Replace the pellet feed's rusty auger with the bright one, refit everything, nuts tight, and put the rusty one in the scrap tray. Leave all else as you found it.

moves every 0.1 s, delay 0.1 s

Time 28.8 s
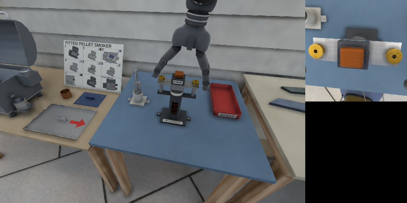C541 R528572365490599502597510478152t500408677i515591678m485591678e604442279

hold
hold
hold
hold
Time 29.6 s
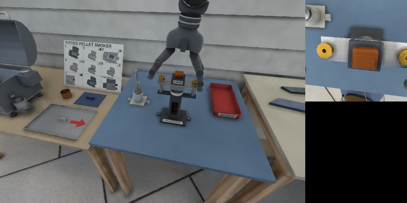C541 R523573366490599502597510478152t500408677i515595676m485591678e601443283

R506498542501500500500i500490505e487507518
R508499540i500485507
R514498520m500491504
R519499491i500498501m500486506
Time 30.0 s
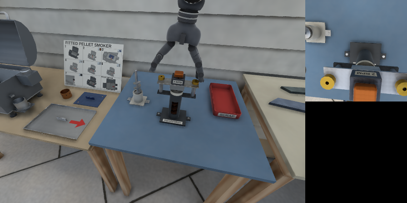C541 R526573381491600502597509476152t500408677i515590678m485598675e596445289

R510498462i500502499
R493497449501499500500m500499500e516491476
R478498464e500494489
R473499491e489499506
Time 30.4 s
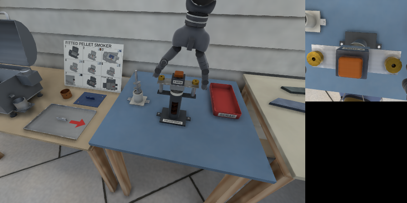C541 R528572366490599503597510478152t500408677i515590678m485589679e603443282

R484501517e486505517
R499500533e489507518
R506499541i500490505e491509519
R508499538i500486507e493509518
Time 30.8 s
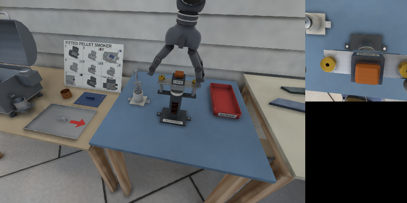C541 R524573373491600502597509477152t500408677i515599674m485592677e598444285

R514498520m500491504e504504504
R519499492i500498501m500487506
R509498463i500501499m500494503
R493498449i500502499m500499501
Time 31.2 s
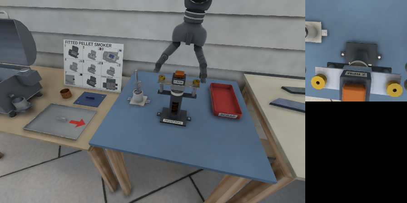C541 R531573376490600502597510478152t500408677i515589679m485590678e599445286

R478499464e502494490
R473499491m500501499e488498505
R483501518e485504516
R498500533e490508519
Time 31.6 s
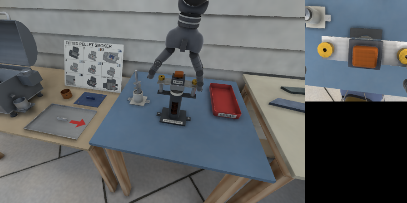C541 R523573366491600503597510478152t500408677i515595676m485590679e600442282

R507498541i500490505e491509519
R509499538i500484507e492508517
R514498520
R518499493i500498500m500487506
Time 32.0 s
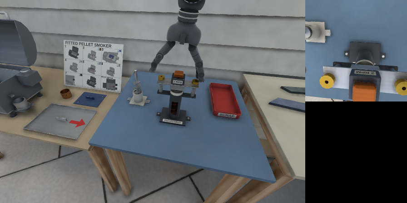C541 R526573380491600502597509477152t500408677i515590679m485598675e595445289

R509498464i500502499m500494503
R494498449m500499501
R479499463e502494489
R473499491
